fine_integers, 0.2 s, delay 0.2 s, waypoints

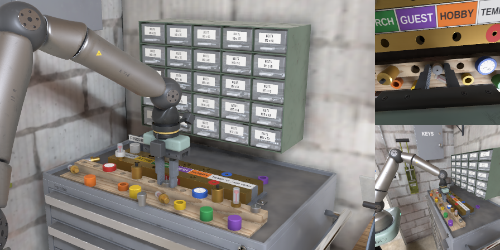R 549 -26 32, 1 0 -100, -2 -100 0, 28. Camera -329 -656 493, 81 52 -28, 54 -84 0
54857,-2642,3214,31409,-353,86,2781

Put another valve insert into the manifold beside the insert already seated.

54837,-2709,3331,31412,-351,95,1305
